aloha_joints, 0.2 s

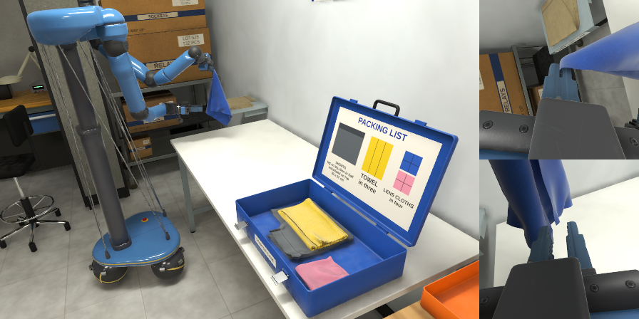R joints -46 8 75 -87 -72 96, 551 -29 245, 89 -44 -10, -45 -89 0, 21. L joints -42 45 78 -56 -101 -32, 647 -48 482, 64 52 -57, -44 -36 -82, 2. Torso joints 836. Base. Camera -254 -1943 850, 44 79 -43, 86 -51 -7
[-0.730, 0.781, 1.361, -0.975, -1.768, -0.564, 0.02, -0.810, 0.132, 1.304, -1.513, -1.264, 1.678, 0.23, 0.836, 0.000, 0.000, 0.000]

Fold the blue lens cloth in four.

[-0.731, 0.779, 1.364, -0.976, -1.769, -0.563, 0.04, -0.793, 0.183, 1.225, -1.527, -1.280, 1.715, 0.23, 0.836, 0.000, 0.000, 0.000]
